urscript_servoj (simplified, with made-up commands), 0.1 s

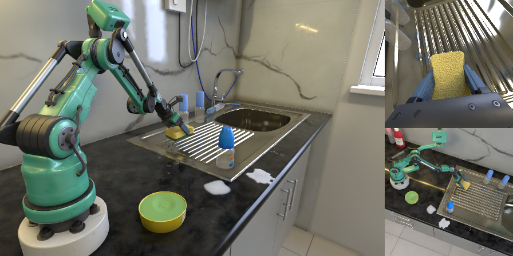R joints -67 51 134 -24 54 -142, 248 442 57, 53 41 -74, 61 -79 -1, 51. Camera 185 -375 342, 12 94 -32, 99 -12 2
servoj([-1.1778, 0.8919, 2.3424, -0.4196, 0.9482, -2.4805])
rq_move(85)

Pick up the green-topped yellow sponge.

servoj([-1.1648, 0.7788, 2.4916, -0.5156, 1.0211, -2.3074])
rq_move(95)
